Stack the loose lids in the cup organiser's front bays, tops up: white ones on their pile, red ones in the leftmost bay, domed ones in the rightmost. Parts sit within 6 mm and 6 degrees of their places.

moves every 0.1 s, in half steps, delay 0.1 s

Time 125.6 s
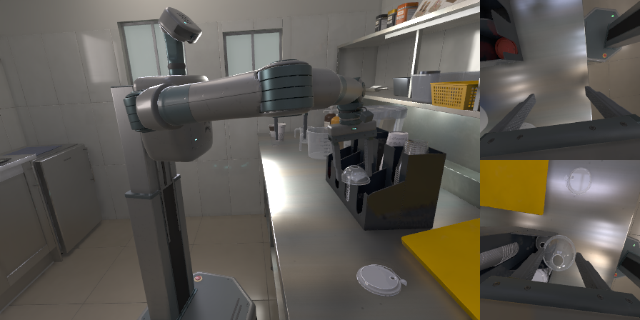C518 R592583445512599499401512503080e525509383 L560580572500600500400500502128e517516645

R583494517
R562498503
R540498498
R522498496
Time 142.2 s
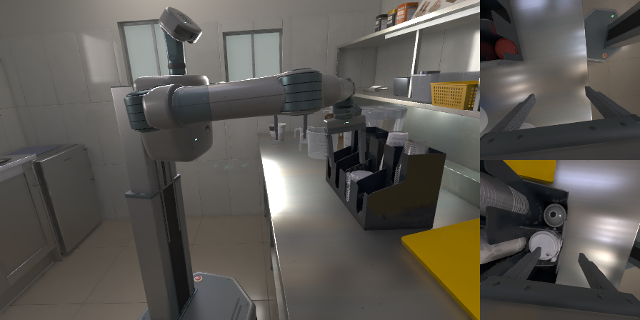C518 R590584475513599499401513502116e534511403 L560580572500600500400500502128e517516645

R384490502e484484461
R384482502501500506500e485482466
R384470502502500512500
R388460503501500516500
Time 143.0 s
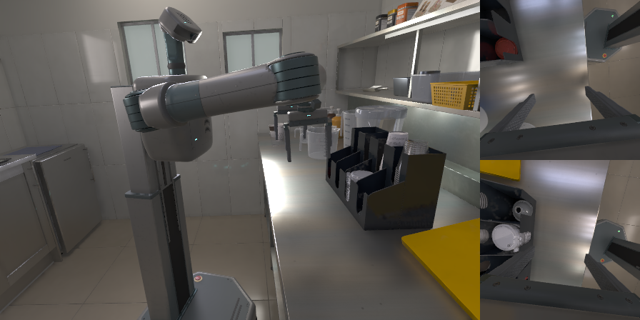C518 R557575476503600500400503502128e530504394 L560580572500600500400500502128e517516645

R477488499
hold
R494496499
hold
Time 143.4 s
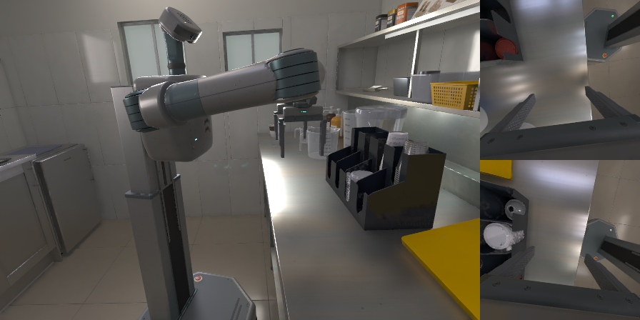C518 R553574475500600500400500502128e529503394 L560580572500600500400500502128e517516645

hold
hold
hold
hold
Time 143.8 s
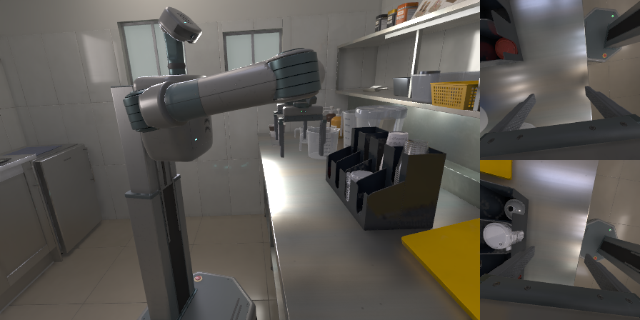C518 R553573476500600500400500502128e529503394 L560580572500600500400500502128e517516645

hold
hold
hold
hold
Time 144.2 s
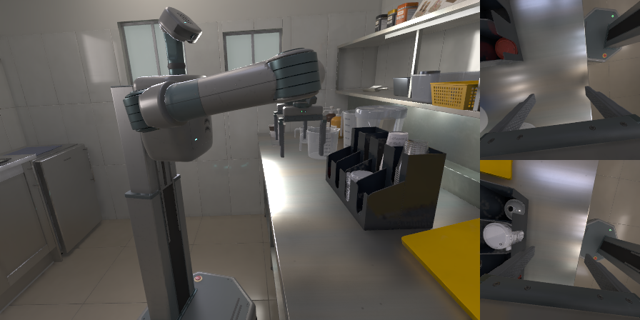C518 R553573476500600500400500502128e530503394 L560580572500600500400500502128e517516645

done
